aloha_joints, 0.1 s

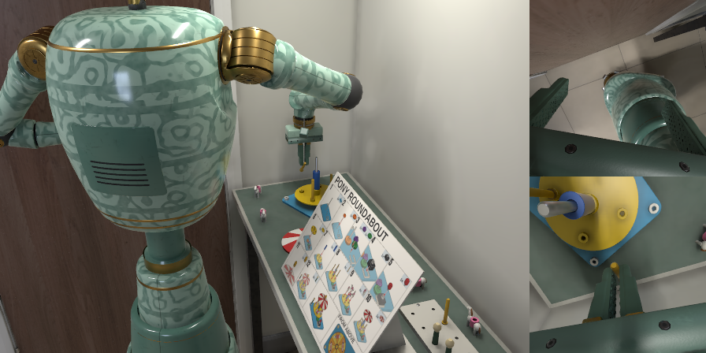R joints 56 42 -79 76 92 -84 39, 472 -294 114, 0 1 -100, -36 93 1, 6. L joints 8 50 -60 131 47 -98 -88, 236 198 111, 21 -3 -98, -12 -99 0, 110. Torso joints 488. Base. Camera -1081 -507 866, 87 19 -46, 20 -98 -4
[0.139, 0.869, -1.051, 2.286, 0.826, -1.719, -1.535, 1.00, 0.975, 0.734, -1.374, 1.334, 1.598, -1.469, 0.678, 0.06, 0.488, 0.000, 0.000, 0.000]

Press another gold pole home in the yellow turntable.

[0.139, 0.869, -1.051, 2.287, 0.826, -1.719, -1.535, 1.00, 0.996, 0.737, -1.381, 1.344, 1.646, -1.547, 0.504, 0.00, 0.488, 0.000, 0.000, 0.000]
